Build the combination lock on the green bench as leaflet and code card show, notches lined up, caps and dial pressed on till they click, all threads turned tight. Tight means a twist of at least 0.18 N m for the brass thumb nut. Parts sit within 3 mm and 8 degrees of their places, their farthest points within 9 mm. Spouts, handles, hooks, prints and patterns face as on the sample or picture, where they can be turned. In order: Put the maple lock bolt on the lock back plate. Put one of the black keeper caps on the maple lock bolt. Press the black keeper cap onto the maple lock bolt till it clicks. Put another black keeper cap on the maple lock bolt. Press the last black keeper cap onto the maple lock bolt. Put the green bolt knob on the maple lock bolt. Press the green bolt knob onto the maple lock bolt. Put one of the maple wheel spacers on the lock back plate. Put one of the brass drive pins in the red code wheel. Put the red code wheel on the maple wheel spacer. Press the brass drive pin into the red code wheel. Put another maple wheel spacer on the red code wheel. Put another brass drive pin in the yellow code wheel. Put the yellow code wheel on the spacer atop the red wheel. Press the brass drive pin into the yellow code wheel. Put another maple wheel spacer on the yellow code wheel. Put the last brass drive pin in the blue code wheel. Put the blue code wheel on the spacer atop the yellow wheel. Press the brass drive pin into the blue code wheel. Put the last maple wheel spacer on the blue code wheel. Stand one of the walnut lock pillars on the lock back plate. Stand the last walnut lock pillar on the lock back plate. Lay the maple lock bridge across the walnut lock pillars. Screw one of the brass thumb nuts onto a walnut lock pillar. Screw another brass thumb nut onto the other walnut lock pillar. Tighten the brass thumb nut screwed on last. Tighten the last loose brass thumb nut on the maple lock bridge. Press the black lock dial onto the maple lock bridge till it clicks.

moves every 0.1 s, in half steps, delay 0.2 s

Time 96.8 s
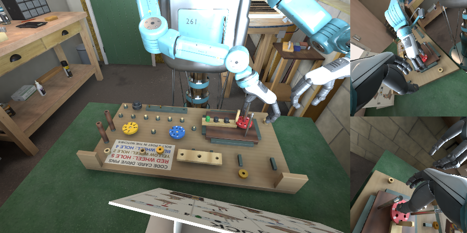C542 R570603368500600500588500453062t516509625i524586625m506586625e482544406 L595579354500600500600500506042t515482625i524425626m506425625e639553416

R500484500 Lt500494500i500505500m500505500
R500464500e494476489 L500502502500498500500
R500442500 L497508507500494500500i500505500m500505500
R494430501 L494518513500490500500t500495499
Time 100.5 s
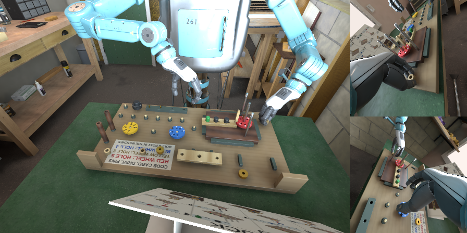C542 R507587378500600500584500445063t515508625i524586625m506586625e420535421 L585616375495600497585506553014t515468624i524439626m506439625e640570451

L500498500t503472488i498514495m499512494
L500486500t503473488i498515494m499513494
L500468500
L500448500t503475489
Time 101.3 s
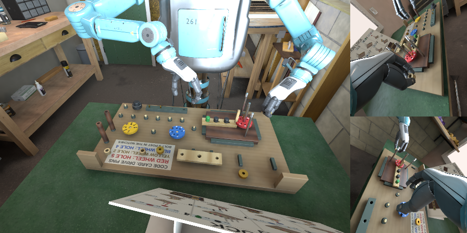C542 R507587378500600500584500445063t515508625i524586625m506586625e420535421 L585604375495600497585506553008t515463623i525440625m505440624e643567449

L442424483500470502500t501483494e465520446
L431446479500466502500t501484494i498511496
L431464479500466500500t501485494m500508496
L437480480500470500500t501486495i498508497
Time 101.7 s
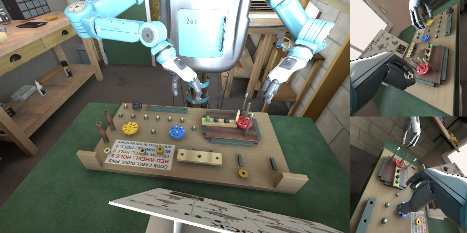C542 R507587378500600500584500445063t515508625i524586625m506586625e420535421 L576586372495600496575506566009t515464623i525440625m506439625e640567440

R500500500 L446488484500474502500
L459498488500480502500t502485494
L472502491500486500500t502484494i498509497
L485506497500492500500
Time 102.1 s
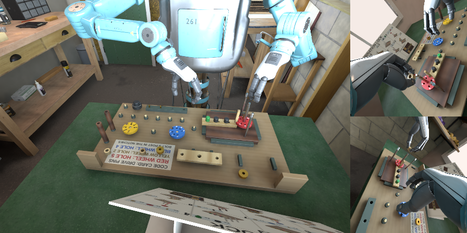C542 R507587378500600500584500445063t515508625i524586625m506586625e420535421 L563582368496600495559506581009t514464623i524441625m506439625e628573429

L496508499t502482494i497510497m500509496
Lt502482493i497510496
L500504500
Lt502483494
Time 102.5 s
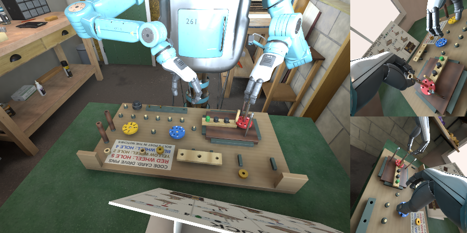C542 R507587378500600500584500445063t515508625i524586625m506586625e420535421 L560583367496600495555506583009t514464623i524441625m506439625e624575427

hold
hold
L501502504498500498500t503483494i498509497
L502504508495500497500
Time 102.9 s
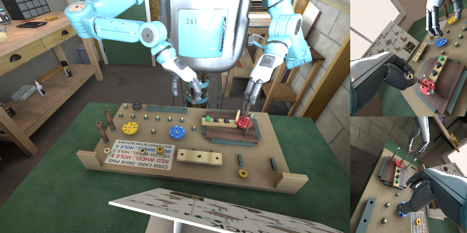C542 R507587378500600500584500445063t515508625i524586625m506586625e420535421 L560584367496600495555506583009t514464623i524441625m506439625e624575428

L501504506
L500504502500500502500
L504506497506500509500
L505512497509500515500
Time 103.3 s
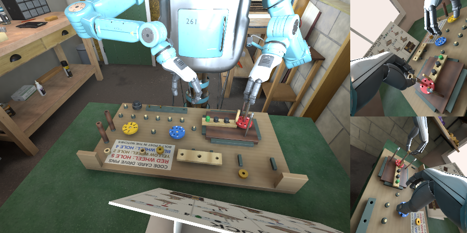C542 R507587378500600500584500445063t515508625i524586625m506586625e420535421 L560584368497600493555507583010t515464623i524441625m506439625e624575429

L505514497509500516500t502484494i498509497
L504514497509500513500
L504510497
L500508500
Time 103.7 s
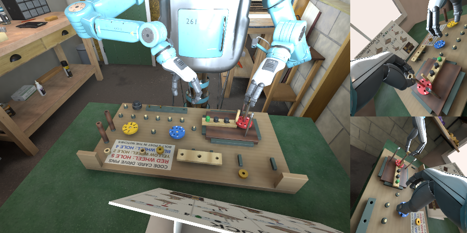C542 R507587378500600500584500445063t515508625i524586625m506586625e420535421 L561586368489599498554507584010t515464623i524441625m506439625e626575432

L498504502498500498500
L496502503495500495500
L495502503491500487500
L495506503491500484500
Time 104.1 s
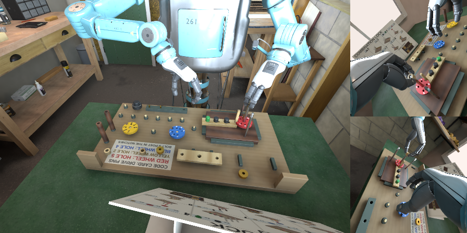C542 R507587378500600500584500445063t515508625i524586625m506586625e420535421 L561588368487599499554508584009t515464623i524441625m506439625e626576433

L496518503491500487500t501485494m500508496
L498532500495500493500
L500548500
L500558500t500483494m500509496
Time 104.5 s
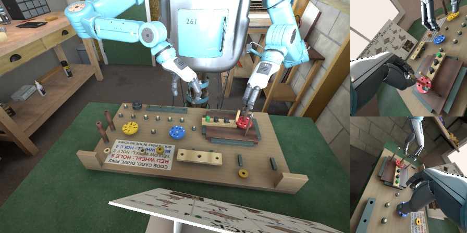C542 R507587378500600500584500445063t515508625i524586625m506586625e420535421 L560591368496600493555508583010t516464623i524441625m506439625e625576433

L500552500t500482493i498510496m500510495
L500536500t501481493m500511495
L500520500t501481493
hold
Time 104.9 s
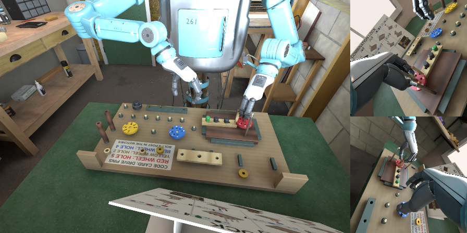C542 R507587378500600500584500445063t515508625i524586625m506586625e420535421 L560602368497600493555507583009t515464623i524441625m506439625e625578438

hold
hold
Rt500499499i499501500m500499500
Rt500495500i497506501m499489498
Rt500488500i495513500m499467480
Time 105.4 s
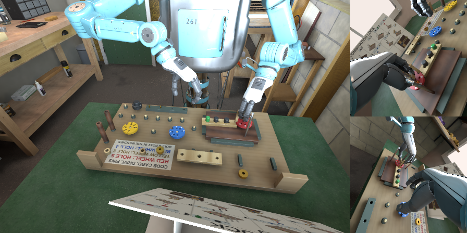C542 R507587378500600500584500445063t515508625i524586625m506586625e420535421 L560603368497600493555508583009t514464623i525441625m506439625e625578439

Rt500483499i494515499m500461461
Rt501485498i494513497m500471458
Rt500491498i496508498m501488472
hold
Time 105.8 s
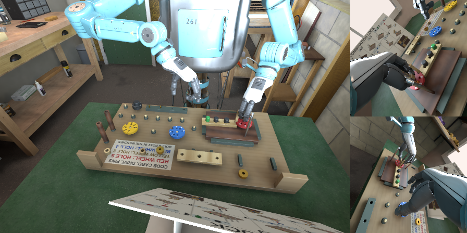C542 R507587378500600500584500445064t515497625i520598626m505555606e420535421 L560603368497600493555508583009t514464623i525442624m506439625e625578439

Rm500499494
Rt500499500m500500495
hold
Lt503482493i497508497m500510495
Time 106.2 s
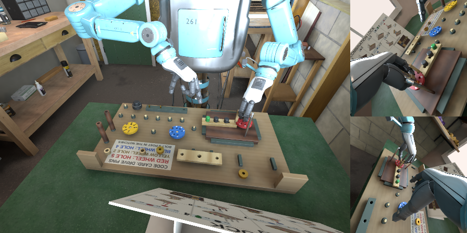C542 R507587378500600500584500445071t515488623i516606624m506543578e420535421 L560603368497600493555508583009t514464623i525442624m506439625e625578439

Rt500503501i500499500 Lt503483494m500510496
Rt500512502i499494502 Lt501492498i499504499m500505498
Rt500516501i499489502 Lt499500500i501500500m500501500
Rt500514498i500485499 Lt499501500i501499500m500499500
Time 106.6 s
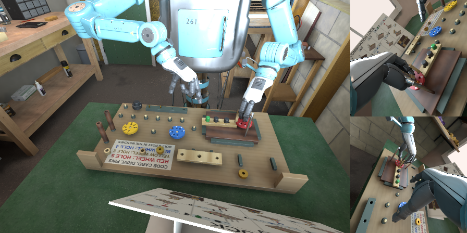C542 R507587378500600500584500445071t515488623i516606624m506543574e420535421 L560603368497600493555508583010t515465623i524442624m506438625e625578439

Rt500510493i500488497 Lt499501500i500498500m500499500
Rt500510487i500490491 Lt500501500i500498500m500498500
Rt501510485i501490485 Lt500503500i500497500m500497500
Rt501510488i501489486 Lt500507500i500493500m500494500
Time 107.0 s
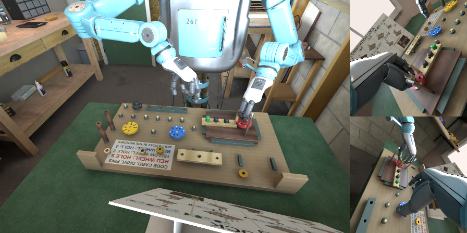C542 R507587378500600500584500445046t515506622i515589624m506543574e420535421 L560603368497600493555508583014t514467624i525440625m506437625e625578439

Rt501512494i501490491 Lt501506500
Rt501510498i501490497 Lm500499500
Rt501511499i501490499 Li499498501m500501500
Ri501489499
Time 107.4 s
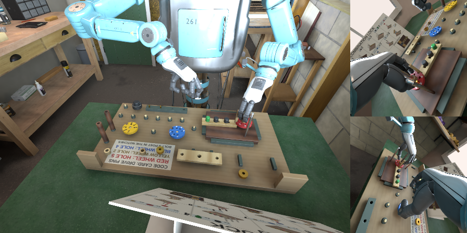C542 R507587378500600500584500445029t516517608i516577609m506543574e420535421 L560603368497600493555508583022t514471624i525435625m506432625e625578439

Ri501495500
Rt500503500i500496500
Rt499496499i500498499
Rt500502498i501491497m500500498
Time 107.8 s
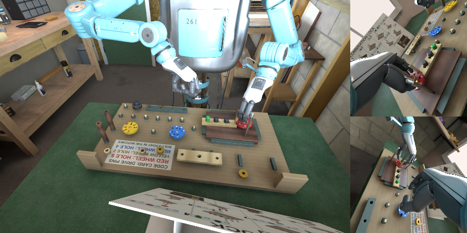C542 R507587378500600500584500445010t517529606i518565608m506543574e420535421 L560603368497600493555508583026t515473624i524432626m506432625e625578439

Rt500501500i500499500m500501500
Rt501503501
Rt501501500i500499500
R495502503498504500500t501501500i500501500m500500501 L500490500
